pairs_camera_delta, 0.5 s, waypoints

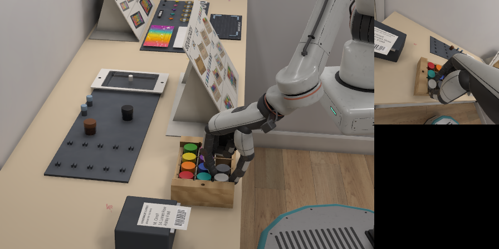R 85 111 1448, -8 87 48, -87 -30 39, 17, tips 21 39 177, 22 94 178, 9 62 98, -14 59 87, -30 57 78. Base. Camera 859, 2 -87 -49

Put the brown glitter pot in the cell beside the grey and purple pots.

position x=+1 y=-14 z=-8 rotation rx=+0.5 ry=-0.8 rz=-0.1 grip=+1 thumb thumb_x=+0 thumb_y=-2 thumb_z=+0 index index_x=+0 index_y=+0 index_z=+0 middle middle_x=+0 middle_y=-1 middle_z=+5 ring ring_x=+0 ring_y=-2 ring_z=+4 little little_x=+0 little_y=-1 little_z=+3 | base forward=+0 left=+0 turn_left=+0.0
